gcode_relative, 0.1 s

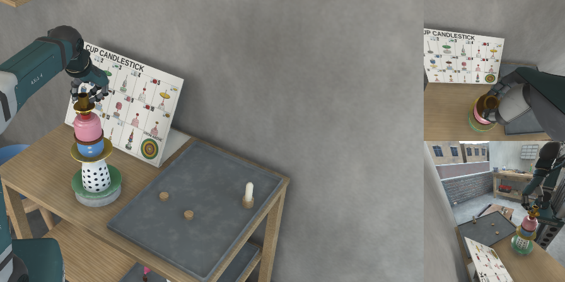R 199 469 356, -45 20 -87, 85 41 -34, 27, tips 14 26 125, 24 67 125, 6 70 125. Base. Camera 422 -650 1121, 8 76 -64, 100 -9 3

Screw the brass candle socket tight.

G91 G1 X-0.5 Y0.5 Z-0.9 A-3.1 B-1.4 C6.1 S35.3
M100 (thumb) -0.1 -2.7 0.2
M100 (index) 0.1 2.5 0.4
M100 (middle) 0.0 2.5 0.0
